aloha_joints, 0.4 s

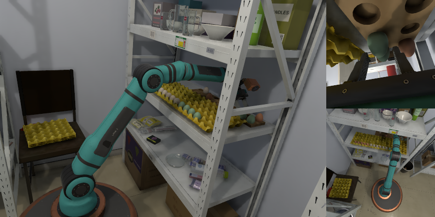R joints 72 30 66 -45 87 96, 178 -888 961, -68 -19 -70, 27 -96 0, 50. Base. Camera -827 -140 1410, 89 -24 -39, -22 -97 10
[1.262, 0.516, 1.157, -0.789, 1.521, 1.669, 0.45, 0.000, 0.000, 0.000]

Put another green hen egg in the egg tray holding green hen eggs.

[1.263, 0.517, 1.180, -0.789, 1.502, 1.685, 0.40, 0.000, 0.000, 0.000]
